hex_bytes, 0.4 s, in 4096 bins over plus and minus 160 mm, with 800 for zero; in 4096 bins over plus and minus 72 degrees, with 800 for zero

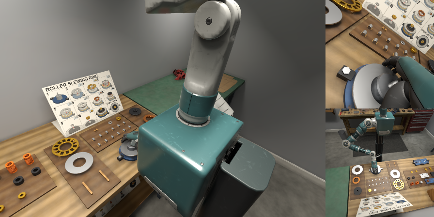R -96 733 640, -9 100 -2, -76 -6 65, 96, tips 16 -21 118, 22 115 119, 4 116 120, -13 113 118, -28 107 101. Base. Camera 757, 6 57 82, 99 -11 0

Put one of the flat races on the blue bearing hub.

7FF7FD82682C7FB803000800800800800800800800800800800800800800800800800800800
